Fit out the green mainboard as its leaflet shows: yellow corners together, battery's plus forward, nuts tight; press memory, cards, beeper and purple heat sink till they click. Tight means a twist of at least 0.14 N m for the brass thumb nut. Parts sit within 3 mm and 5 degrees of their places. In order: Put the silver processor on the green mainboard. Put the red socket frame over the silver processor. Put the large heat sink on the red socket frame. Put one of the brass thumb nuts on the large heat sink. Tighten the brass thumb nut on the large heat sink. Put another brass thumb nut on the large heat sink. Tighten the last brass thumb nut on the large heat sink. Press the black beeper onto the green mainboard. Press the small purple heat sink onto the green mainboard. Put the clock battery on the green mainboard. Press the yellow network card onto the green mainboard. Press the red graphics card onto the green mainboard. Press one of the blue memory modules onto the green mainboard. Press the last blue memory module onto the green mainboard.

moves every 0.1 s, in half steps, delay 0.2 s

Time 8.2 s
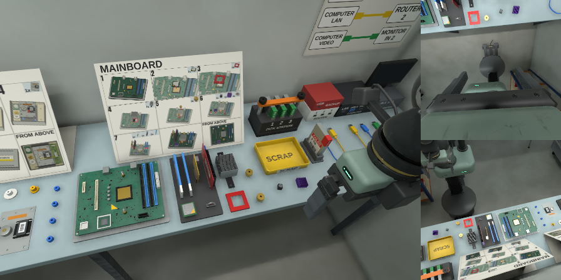C552 R560591291500600500597500524110e578515204

hold
B505500500
B517500500
B532500500
B545500500
B552500500
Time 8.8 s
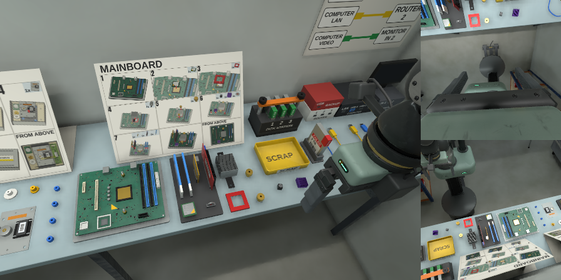C552 R558591298500600500597500524110e576515211

B553500500
B547500500
B536500500
B521500500
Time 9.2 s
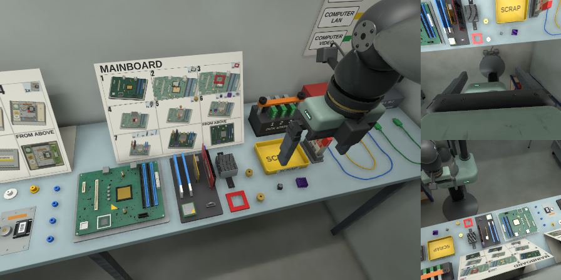C552 R552591321500600500597500524110e571514234

hold
hold
R492492497 B500500500
R477486499
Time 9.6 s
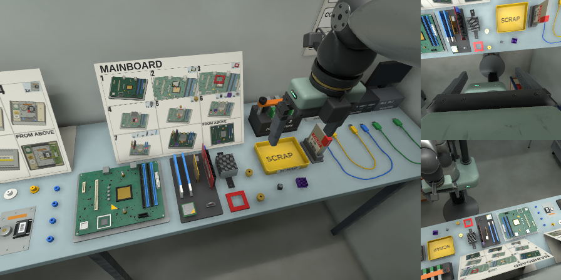C552 R551591325500600500597500524110e570515239

R450492495
R426502488500498500500
R410518490
R406532492
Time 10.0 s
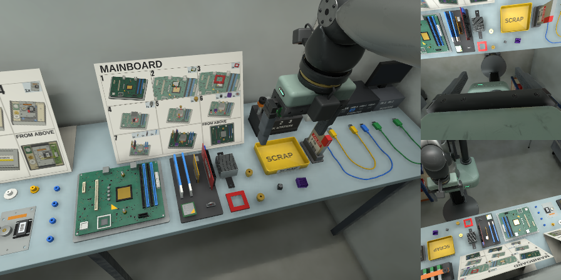C552 R541590324500600500597500525110e569514240

R409544489
R413554489500498500500
R419564491
R426572491501498503460
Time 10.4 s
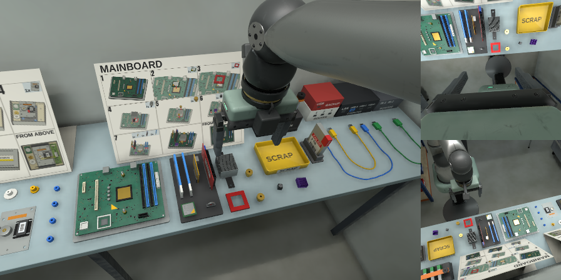C552 R520599322501600500597499525110e565515248

R435580492501498503460
R444584494502500501460
R453590495500500500500
R462596496
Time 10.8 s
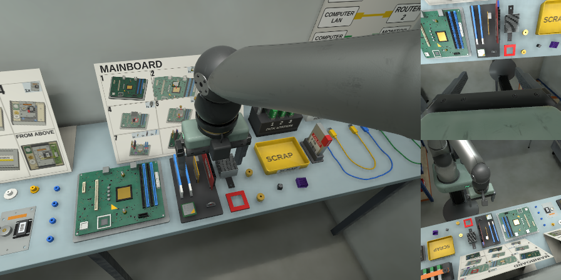C552 R505617321500600500597500526110e558517259

R469598499
R478598497502498501460
R485592497502498501465
R491580499
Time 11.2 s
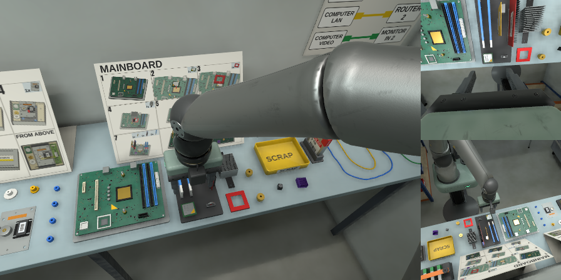C552 R498639320500600500596500527049e549522273

R497558501
R498536499
R500518500
hold
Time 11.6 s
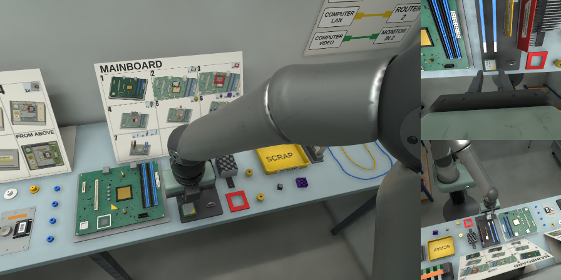C552 R497652320500600500596500527035e544527280

hold
hold
hold
R500512500
R500524500500502500500
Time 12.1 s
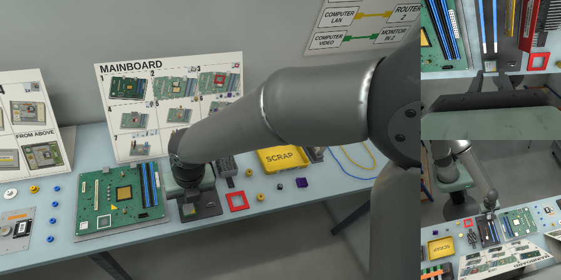C552 R497653320500600500596500527035e543527280

R500538500
R498546499
R498540499
R500526500
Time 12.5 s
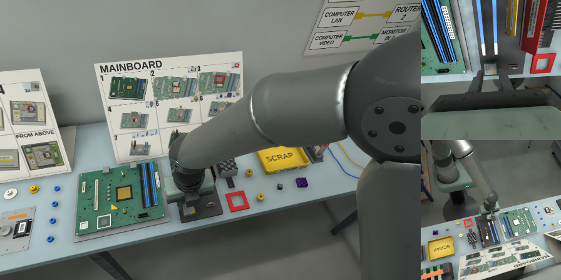C552 R497661320500600500596500526035e540530285

R502512501
R500504500
R500504500500500500490
hold
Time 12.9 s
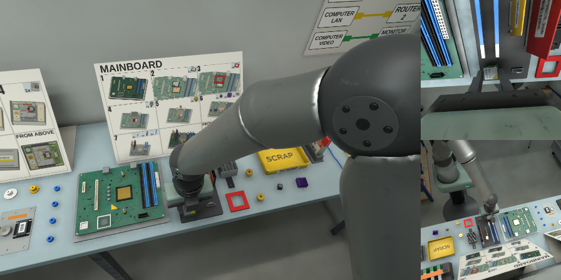C552 R497664320500600500596500526035e538532286

hold
hold
R500506500500500500492
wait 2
R500494500
R498484499499502502500
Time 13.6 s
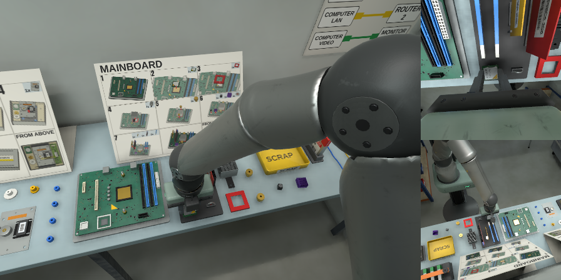C552 R497664320500600501596500526030e538532286

R490470500499510502500
R481464504500520500500
R471472507500528500500
R467482509500532500500
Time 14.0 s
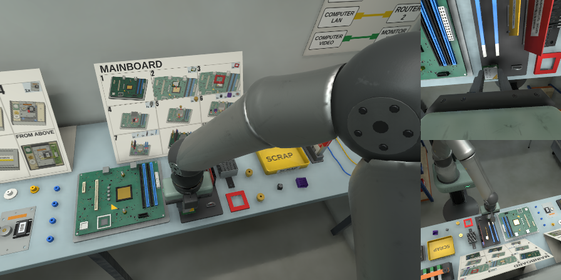C552 R495658320500600500598500518030e539530283

R466490508500534500500
R466492508500536500500
R466492508500536500500
R466494508500534500500
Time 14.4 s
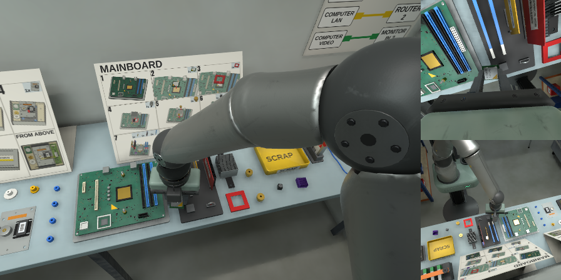C552 R487655322500600500600500492030e535531282

R464494507500534500500
R464494507500534500500
R466496508500534500500
R464496510502536501500
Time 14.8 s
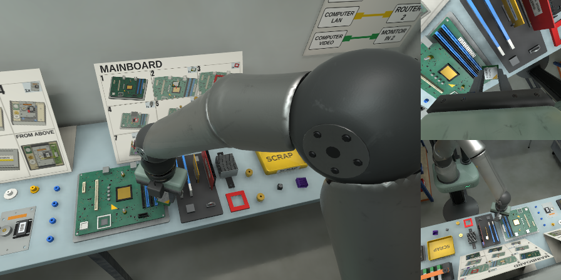C552 R479654324500600500594500466030e530533281

R466496508502536501500
R466498508500534500500
R466498508500534500500
R464498507500534500500
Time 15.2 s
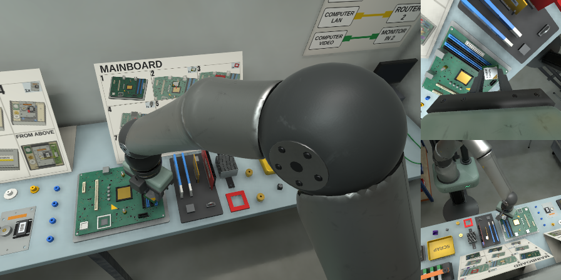C552 R472653326500600500581500441030e524536280

R466498508500534500500
R466498508500534500500
R466498508501536503500
R466500508501536503500
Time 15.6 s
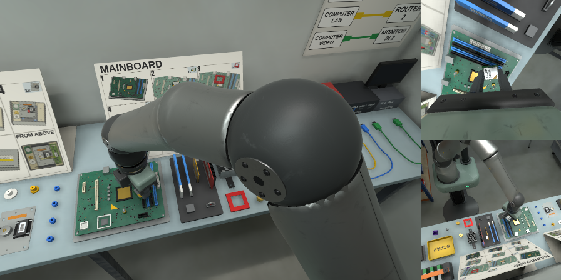C552 R464653327500600500562500422030e518539280

R466502508500534500500
R464502507500534500500
R466504508500534500500
R471506507500530500500
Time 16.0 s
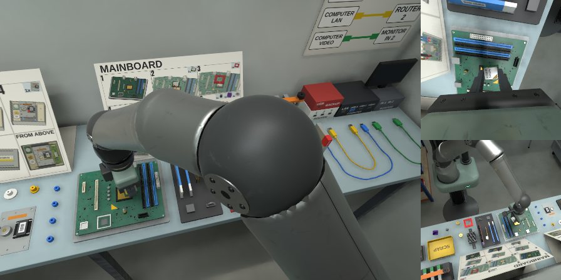C552 R456653329500600500538500408030e512543279

R482516505500518500500
R494520501
R500516500
R500506500
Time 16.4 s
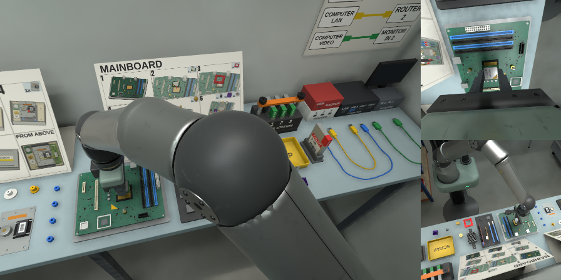C552 R452656330500600500525500403030e508547280

R500500500500500500500
hold
R500500500
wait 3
R500508500
R500516500501502498500
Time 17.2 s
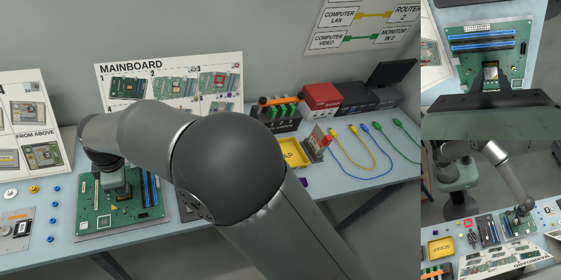C552 R452657330500600500525500403030e508548280

R498518499
R498516499
R500512500
R500508500
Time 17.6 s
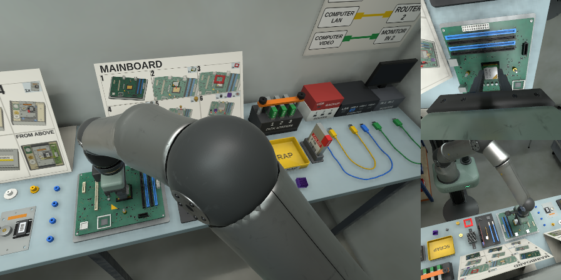C552 R451660330501600501524500403030e506550280

R500506500498500499500
R502508501
hold
hold
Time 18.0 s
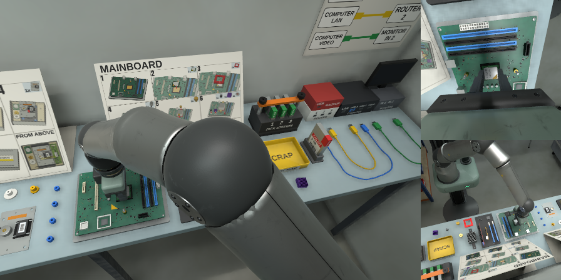C552 R451662330501600500524500403030e506551281

hold
hold
R500502500500500500514
R500502500500500500508
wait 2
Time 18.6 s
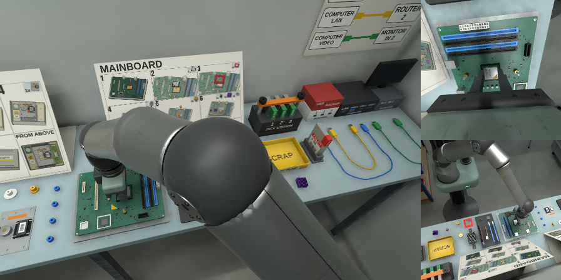C552 R452662330501600500524500403041e506551281

hold
hold
R498486499
R503470499
R514450500
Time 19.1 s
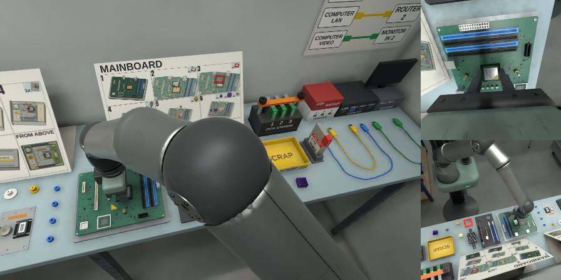C552 R452662330501600500524500403038e506550281

R533436501
R562440498
R583452498e565442486
R594464496
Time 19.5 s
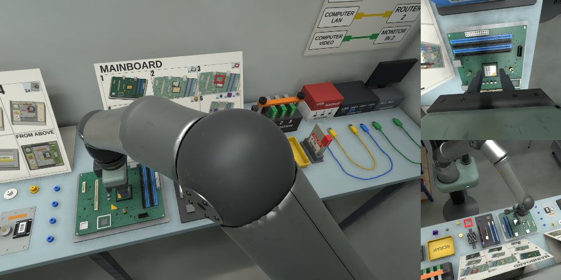C552 R457650330501600500524500403038e514541277

R599474497
R603484497
R605490498500500500524
R603496497
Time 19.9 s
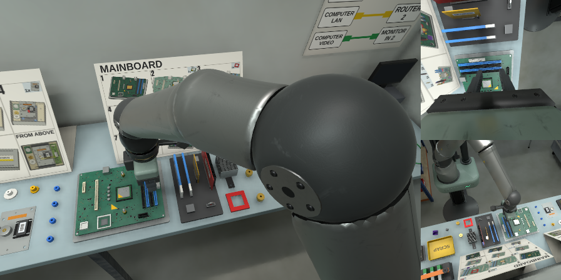C552 R478643329500600500524500403038e528530274

R600502498
R602506499
R603510497
R602518496
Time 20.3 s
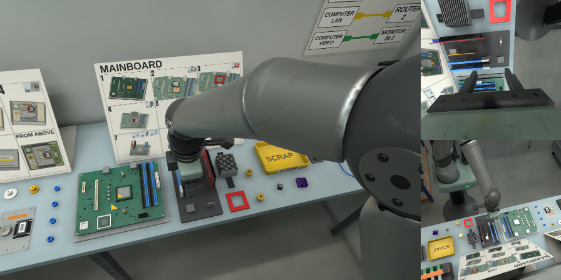C552 R501643329500600500524500403062e540524271

R598528498
R585538499500500500500
R569544498
R544542499
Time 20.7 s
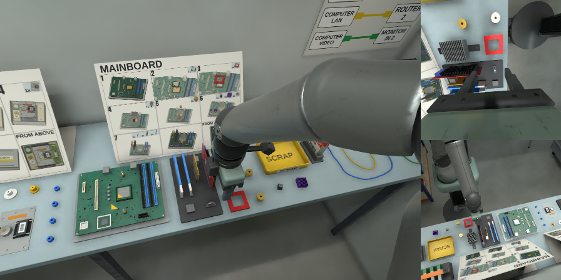C552 R524648328500600500524500403062e547522272

R522534500
R507520500
hold
hold
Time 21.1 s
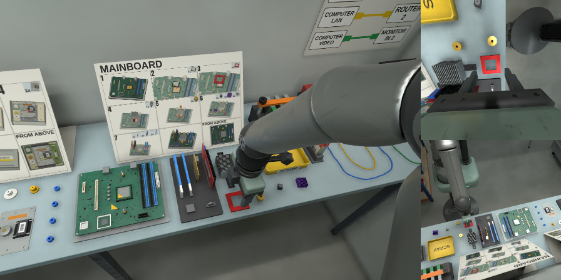C552 R532656328500600500524500403062e547524277

hold
hold
R500512500
R498524499
R498538499
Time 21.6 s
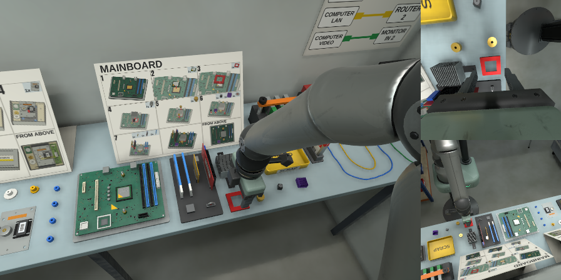C552 R532657328500600500524500403062e546525278

R500546500
R500540500
R500528500
R500514500
